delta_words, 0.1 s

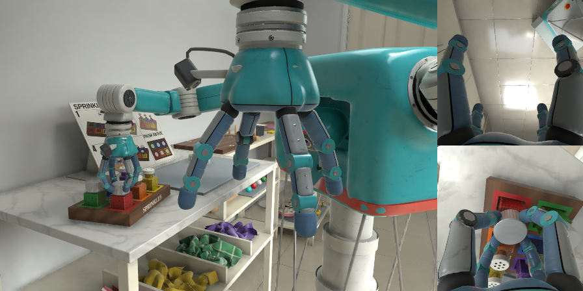R -238 250 791, 0 100 0, -69 0 72, 34, tips 0 -24 122, 24 0 122, 0 24 122, -23 0 122. L 44 97 297, 0 100 0, -27 0 96, 126, tips 0 73 123, 73 0 123, 0 -73 123, -73 0 123. Base. Camera 335, 0 18 98, 100 -1 0

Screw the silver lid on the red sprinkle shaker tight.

R right 0 tipaway 0 close 12t500500500i500500500m500500500r500500500 L right 0 B500500500
